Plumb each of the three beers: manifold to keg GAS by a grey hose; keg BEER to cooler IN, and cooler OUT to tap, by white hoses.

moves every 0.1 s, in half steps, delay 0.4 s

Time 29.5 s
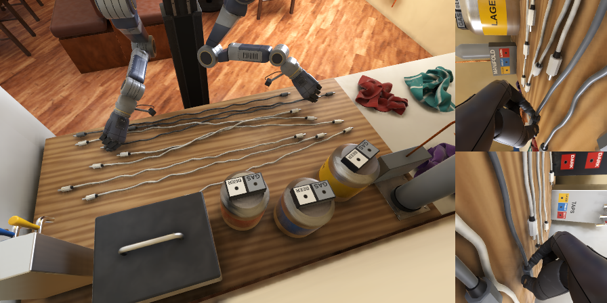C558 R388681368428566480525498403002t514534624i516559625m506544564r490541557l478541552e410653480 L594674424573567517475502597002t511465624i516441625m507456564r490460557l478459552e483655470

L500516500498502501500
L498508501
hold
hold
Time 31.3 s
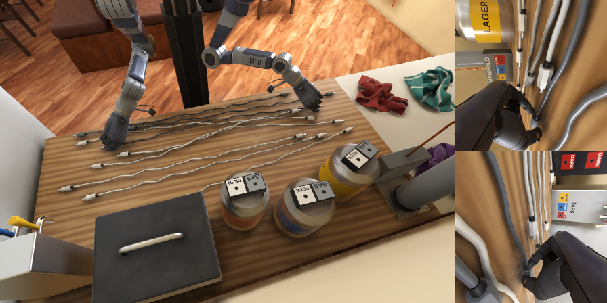C558 R388681368428566480525498403003t515534624i516559625m506545562r490543556l478542551e410653480 L596680418573567513480502598013t513473624i515433626m507456567r490460561l478460555e488657470

L500496500m500500502r500500502
L501490502m500500502r500500502
L499482503
L498472501r500500501
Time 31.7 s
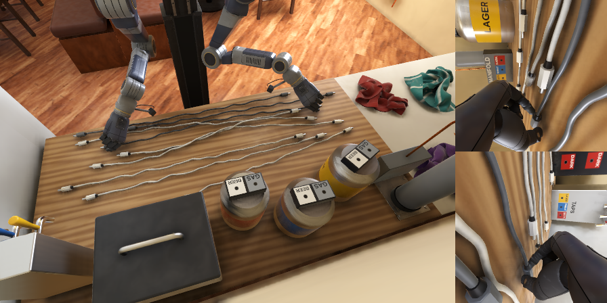C558 R388681368428566480525498403003t515534624i516559625m506545562r490543556l478542551e410653480 L596680418573567513480502598013t514473624i515433626m506456572r490460564l478461559e487657470

L500464500
L501464502
L499468503
L499476503
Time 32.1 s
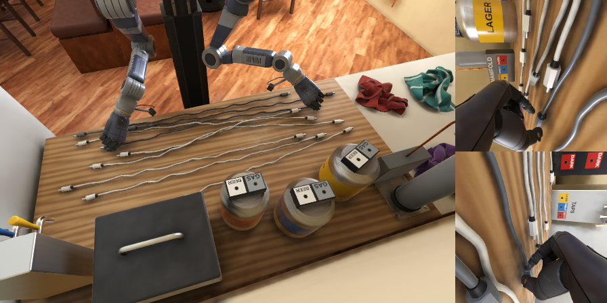C558 R388681368428566480525498403003t515534624i516559625m506545562r490543556l478542551e410653480 L595677418573567513480502598012t515473624i515433626m506456574r490460566l478461559e488657471

L500484500
L500490500
hold
hold
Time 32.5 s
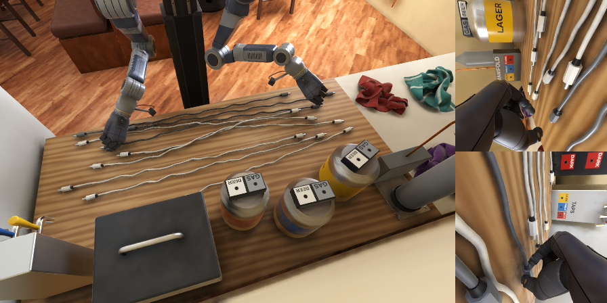C558 R388681368428566480525498403003t515534624i516559625m506545562r490543556l478542551e410653480 L596670419573567513480502598012t515473624i515433626m506456574r490460566l478461559e491658471

hold
L500512500499504498500
L500528500499508498500
L499538503500508500500
L498542501500506500500
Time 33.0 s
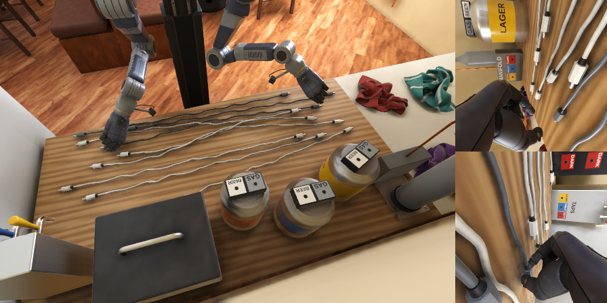C558 R388681368428566480525498403003t515534624i516559625m506545562r490543556l478542551e410653480 L596668418573567513480502598012t515473624i515433626m506456574r490460566l478461559e492659471

L500536500e487496494
L500528500500502500500t500496500i500506500
Rt506529487 L498522501t500495500i500507500
L498514501t500495500i500507500
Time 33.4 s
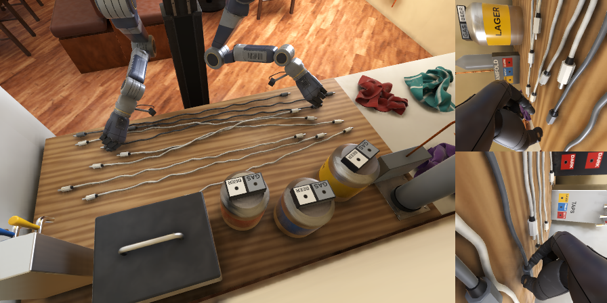C558 R388681368428566480525498403003t515534624i516559625m506545562r490543556l478542551e410653480 L596674418574567510485502599012t515473624i515433626m506456574r490460566l478461559e490658472

L499506503t500495500i501507500
Lt501495499i501508498
L501504502t503484494i504519492m500500498r500500498l501500498
Lt504473488i506529485m500500497r500500497
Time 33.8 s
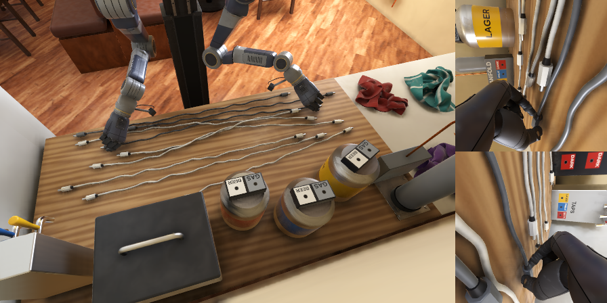C558 R388681368428566480525498403003t515534624i516559625m506545562r490543556l478542551e410653480 L596680418574567509486502599007t515470624i515438626m506456574r490460566l478461559e488657471

Lt504471487i506531484m500500497r500500497l501500497
Li506531484m500500497r500500497
R501502504 L499502503t504472488i506531485m500500497r500500497l501500498
R506488504501502497500 L494488500502502499500m500500497r500500497l500500498
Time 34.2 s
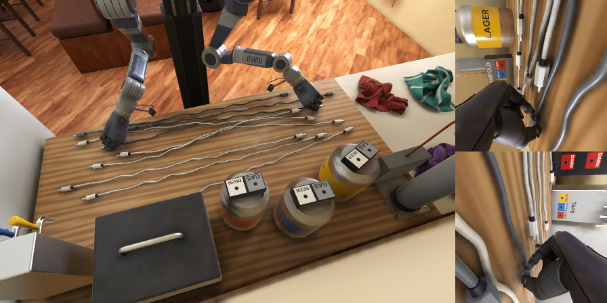C558 R388681368428566480525498403003t515534624i516559625m506545562r490543556l478542551e410653480 L596681418574566508487502599004t514467624i516440626m506456574r490460565l478461559e488657471

R513468501500502496500 L488470498504508499500m500500497r500500497l500500498
R519444488495502487500t505526489i505473487 L490456487505518496500t504475490i505528487m500500497l500500498
R524432473490506476500t503518494i503480493r500501499 L497452475508526493500t502483494i503520492m500500497r500499497l500499498
R529424452491508471500t502513496i502485495 L507454458510532492500t502488496i502515494m500500497l500499498
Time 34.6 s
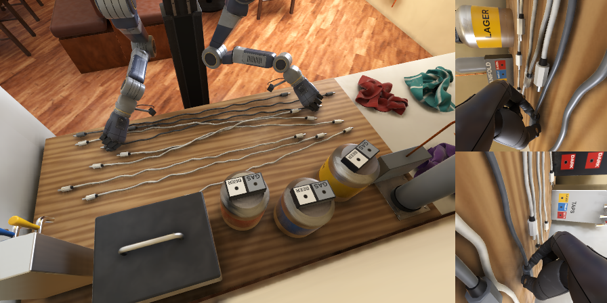C558 R389681368428566480525498403003t515534624i516559625m506545562r490543556l478542551e410653480 L596681418574566508487502599002t514466624i516441626m506456570r490460561l479460556e488657471

R531424436491508471500 L518456441510534492500m500500497l500499498
R532426427492508473500 L523458428510534492500t502485496i503517494r500499499
R531428426494506474500 L526460425512536491500t502485495m500499498l500499499
R531430426494506474500 L528460423512536491500t502481494i503519493r499498499
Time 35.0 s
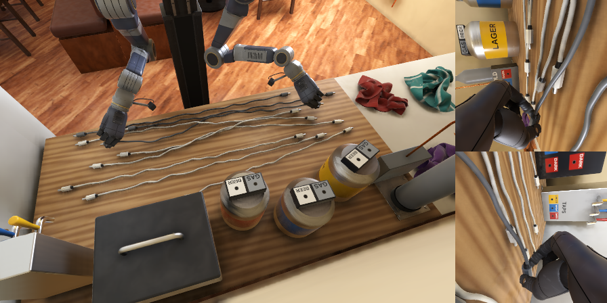C558 R393671365434573479522492403003t517534624i516559625m506545562r490543556l478542551e411656474 L594672415577564502499498600003t514467624i516441626m506456566r490460558l479460553e492659473

R530430424494506474500t500515495 L529460422512534491500t502478492i504522490e636484492
R533430425495506476500 L529462422511534489500t503476491i505525489e630472487
R535432426495506476500 L530464424511534489500t503473489i506528486
R538432427495506476500 L529466426513534489500t503470487i505530485
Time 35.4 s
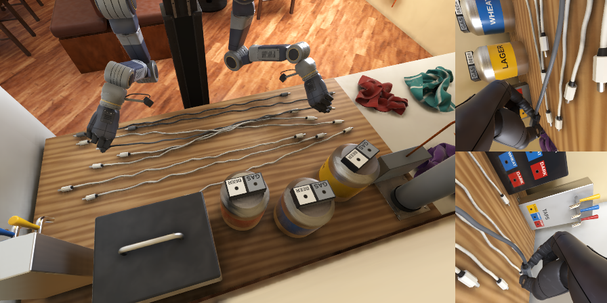C558 R401655349450584478514483402004t517533624i516559626m506545562r490544555l478542551e415663446 L599663399580559486525489596004t515467624i516441626m506455563r490459556l478459551e516663475

R540432426495506476500 L528470429513534489500i506530485
R543434429497504475500 L525474432513534489500t503471487
R549436433497504475500 L520480441515534488500
R558438439497504475500 L511494461515534488500
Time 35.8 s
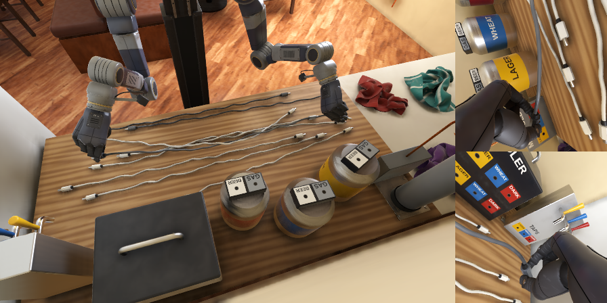C558 R409640332465591478505478403004t517533624i516559626m506545562r490544555l478542551e419658417 L606655381578555471547478585004t515467624i516442626m506455562r490457556l478458551e545657471

R565442447499506475500 L503510481515532488500
R576448459498506473500 L497522499516532485500t502475490i505528487
R586456473498504473500 L495528510518532485500t501483494i503520492r500499499
R594468489500504472500 L502526506516528485500t500488496i502515494
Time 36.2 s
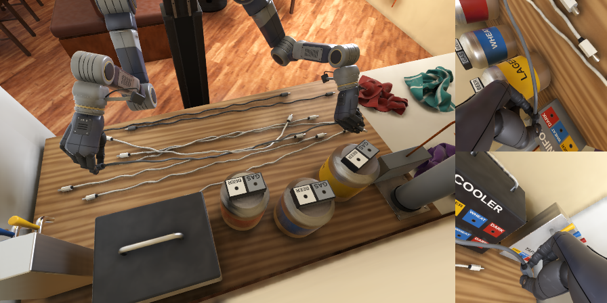C558 R420626316481596477497476403004t516533624i516559626m506545562r490544555l478542551e425646397 L611650365574553458565464567003t515466624i516441626m506455562r490457556l478458551e563645463

R598478502499504470500 L509524494516526487500i503516494
R599488512499504470500 L511520485516524487500
R600494519500504472500 L515514479513518489500
R599498521502504471500 L515512477508512493500
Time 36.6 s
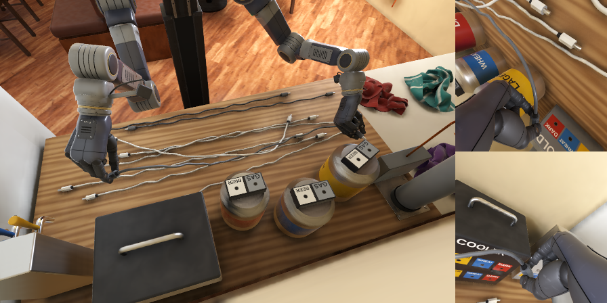C558 R438615306500597477489477403004t516533624i516559626m506545562r490544555l478542551e433634387 L611654362567551447574449544003t515466624i516441626m506455562r490457556l478458551e567641462

R598500524502502471500t500514496 L515510479505506496500
R598504524502502471500 L511506483
R599508521504502471500 L505502491
R600510519505502470500 L499500498
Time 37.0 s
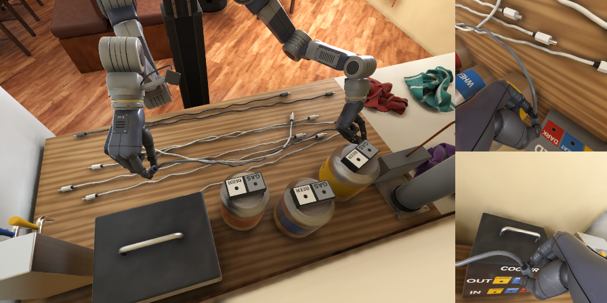C558 R461612308520595477481481404004t516533624i516559626m506545562r490544555l478542551e443632389 L614659359563551441574438525004t515467624i516441626m506455562r490457555l478458551e571637458

R596510516503502469500t503515495 L498498501499500498500
R581512509503502469500
R563514503504502471500
R544516491504502477500
